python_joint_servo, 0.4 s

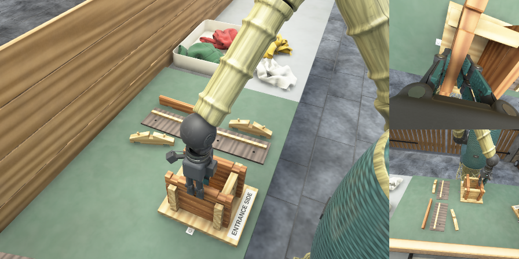R joints 142 3 47 122 -46 -42 66, 517 100 162, 0 0 -100, 18 -98 0, 23. Torso joints 613. Base. Camera 231 499 880, 42 -57 -70, -81 -59 -1
arm.servo_j([2.473, 0.054, 0.817, 2.121, -0.809, -0.731, 1.155])
arm.gripper.move(0.023)
torso.move(0.613)
base.move(0.000, 0.000, 0.000)

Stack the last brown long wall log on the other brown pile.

arm.servo_j([2.463, 0.047, 0.809, 2.124, -0.823, -0.716, 1.164])
arm.gripper.move(0.040)
